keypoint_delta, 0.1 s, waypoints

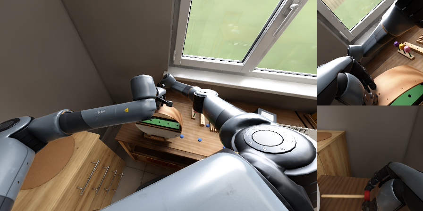R -76 602 527, -23 82 -53, -90 3 43, 7, tips 16 31 123, 25 64 124, 6 45 63, -14 43 57. L 5 413 339, 0 100 0, -35 0 -94, 5, tips 17 -36 123, 25 -58 124, 6 -58 124, -13 -40 67. Base. Head -22 51. Camera 744, 0 77 63, 100 0 0

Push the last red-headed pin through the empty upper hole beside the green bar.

R500501502495500503507500497t506521493i498480492m500500500r500500500 L500508500498500496501501504t501503501i500500500m500500500r500500500 B500500500 E505501
